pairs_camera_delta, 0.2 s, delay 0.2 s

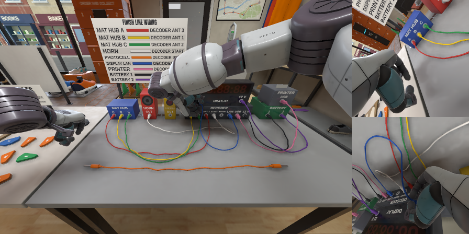R 139 -66 606, 91 -20 35, -3 82 57, 0, tips 24 43 133, 27 71 136, 9 54 92. L -422 84 486, -37 73 57, 0 62 -79, 6, tips 24 -39 133, 26 -77 135, 8 -54 93. Base. Head 0 33. Camera 394, 0 -84 -55

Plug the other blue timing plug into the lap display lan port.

R: position x=+2 y=-4 z=+2 thumb thumb_x=+0 thumb_y=+7 thumb_z=-3 index index_x=+1 index_y=-9 index_z=-4 middle middle_x=+0 middle_y=+1 middle_z=-1 | L: position x=+0 y=+0 z=+0 grip=-1 thumb thumb_x=+0 thumb_y=+0 thumb_z=+0 index index_x=+0 index_y=+0 index_z=+0 middle middle_x=+0 middle_y=+0 middle_z=+0 | base forward=+0 left=+0 turn_left=+0.0
